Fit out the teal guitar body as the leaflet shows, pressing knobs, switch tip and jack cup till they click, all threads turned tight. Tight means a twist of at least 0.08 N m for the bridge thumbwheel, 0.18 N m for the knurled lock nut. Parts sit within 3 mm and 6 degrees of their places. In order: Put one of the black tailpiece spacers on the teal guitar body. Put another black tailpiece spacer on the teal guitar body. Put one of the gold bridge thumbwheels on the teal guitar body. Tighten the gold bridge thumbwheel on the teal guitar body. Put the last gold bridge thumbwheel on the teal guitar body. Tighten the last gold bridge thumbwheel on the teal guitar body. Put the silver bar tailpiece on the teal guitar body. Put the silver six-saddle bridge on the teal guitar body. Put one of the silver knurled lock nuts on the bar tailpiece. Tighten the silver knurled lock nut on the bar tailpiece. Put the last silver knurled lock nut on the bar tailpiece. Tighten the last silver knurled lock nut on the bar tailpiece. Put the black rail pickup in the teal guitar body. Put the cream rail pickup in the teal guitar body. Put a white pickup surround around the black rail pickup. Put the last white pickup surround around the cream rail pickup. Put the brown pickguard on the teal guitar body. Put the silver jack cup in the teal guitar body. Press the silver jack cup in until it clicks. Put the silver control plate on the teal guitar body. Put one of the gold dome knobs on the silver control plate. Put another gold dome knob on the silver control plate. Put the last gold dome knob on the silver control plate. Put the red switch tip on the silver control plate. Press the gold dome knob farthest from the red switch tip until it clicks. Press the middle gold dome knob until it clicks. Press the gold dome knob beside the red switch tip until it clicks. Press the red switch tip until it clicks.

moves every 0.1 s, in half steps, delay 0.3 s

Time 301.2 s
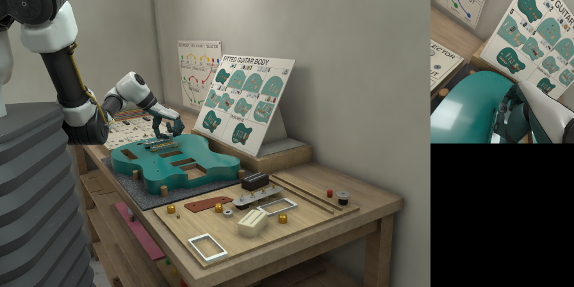C516 R459589564500600500595500531009t518530606i518564607m506545569r490542562l478540556e420551478

Rt487502500i512496500
Rt491504500i508495500
Rt497505500i501494499
Rt503508499i497492498
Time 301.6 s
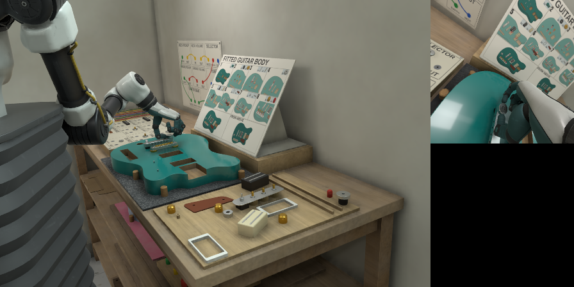C516 R459589564500600500595500531012t511529606i525566607m506545569r490542562l478540556e420551478

Rt505508499i495492498
Rt505505499
Rt505504499i496496498
Rt507503498i496496497
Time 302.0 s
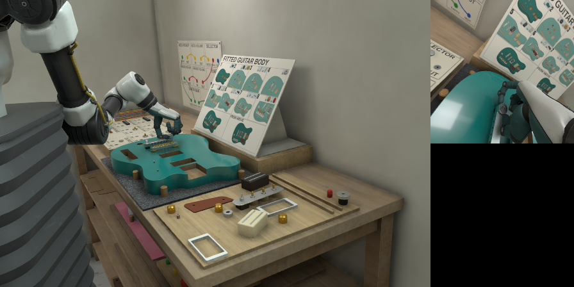C516 R459589564500600500595500531002t506535606i529559606m506545569r490542562l478540556e420551478

Rt507503498i495496497
Rt508503497i495496497
Rt508503497i494496497
Rt508504497i495495497
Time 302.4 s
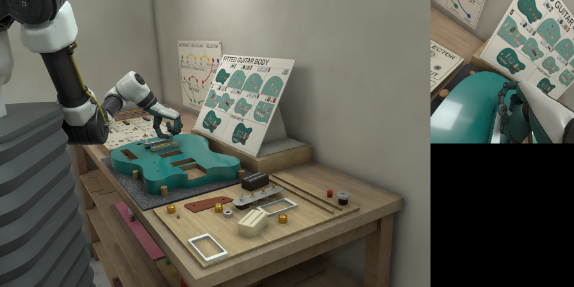C516 R459589564500600500595500531003t508534607i527560607m506545569r490542562l478540556e420551478

Rt507504497i496494497
hold
Rt502498500i498500500
Rt502497500i499504500
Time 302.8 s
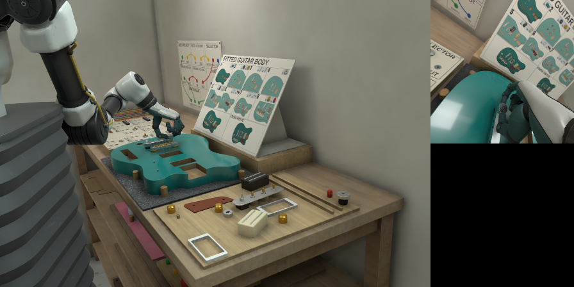C516 R459589564500600500595500531007t515533607i521564608m506545569r490542562l478540556e420551478

Rt501497500
Rt497498499i503503499
Rt491500500i509499500
Rt487502500i512496500
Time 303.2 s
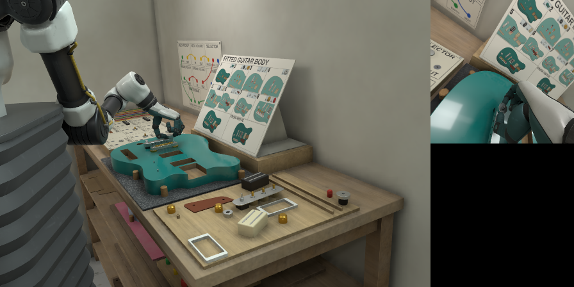C516 R459589564500600500595500531011t519529607i517566607m506545569r490542562l478540556e420551478

Rt488503500
Rt495505499i504495499
Rt501507499i498493498
Rt505508499i496492498
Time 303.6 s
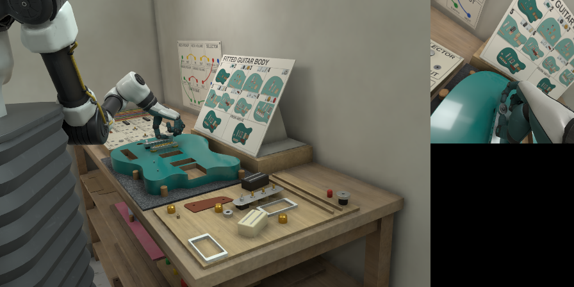C516 R459589564500600500595500531011t510529607i526566607m506545569r490542562l478540556e420551478

Rt506506499i496494498
Rt505504499
Rt506503499i496496498
Rt507503498i495496498
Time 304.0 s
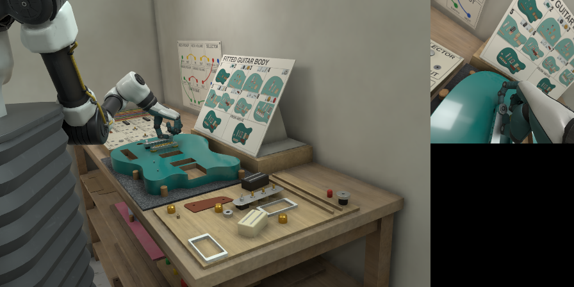C516 R459589564500600500595500531002t506535606i529559606m506545569r490542562l478540556e420551478

Rt507503498i494496498
Rt508503497i494496497
Rt508504497i495495497
Rt507504497i496494497
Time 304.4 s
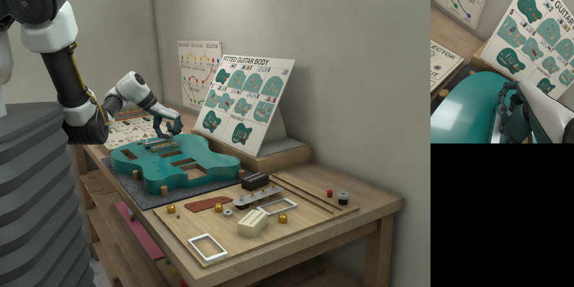C516 R459589564500600500595500531004t509534607i527561607m506545569r490542562l478540556e420551478

Rt506504497
Rt503498499i498499499
Rt502498499i499502499
Rt501497500i499504500
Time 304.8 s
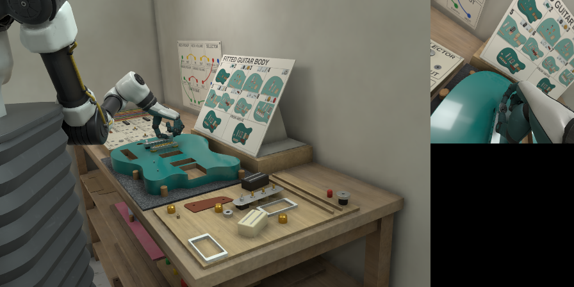C516 R459589564500600500595500531007t516532607i519563608m506545569r490542562l478540556e420551478

Rt498498500i501504500
Rt493499500i506501500
Rt488501500i511498500
Rt487503500i511495500
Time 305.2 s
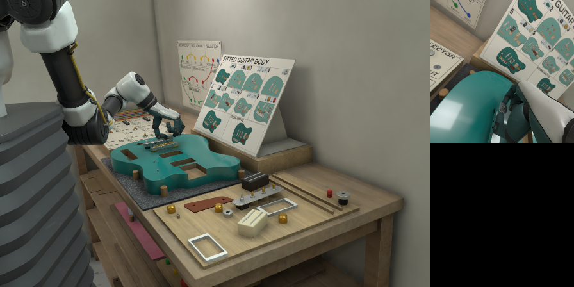C516 R459589564500600500595500531012t518529606i517566607m506545569r490542562l478540556e420551478

Rt492504500i506495500
Rt499506500i501494499
Rt505508499i497492498
Rt506508498i496492497
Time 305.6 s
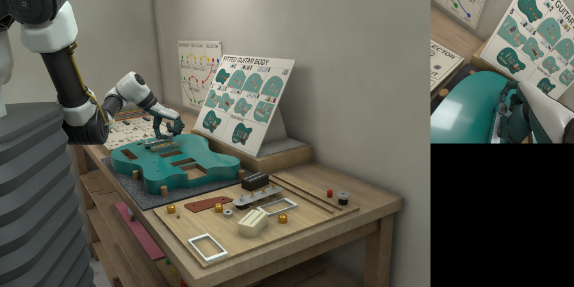C516 R459589564500600500595500531009t505530606i529564607m506545569r490542562l478540556e420551478

Rt505504499i496495498
Rt505503499
Rt506503498i495496497
Rt507503497i494496497
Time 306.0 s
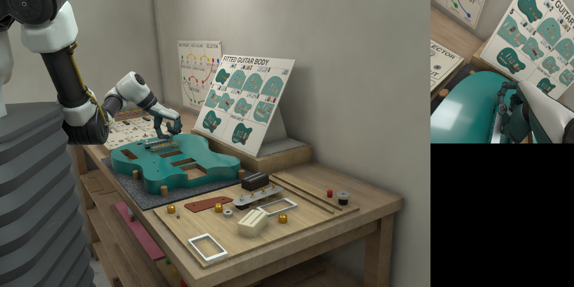C516 R459589564500600500595500531002t506535607i529559607m506545569r490542562l478540556e420551478

Rt508503497i494496497
Rt508503497i494495497
Rt508504497
Ri497494497
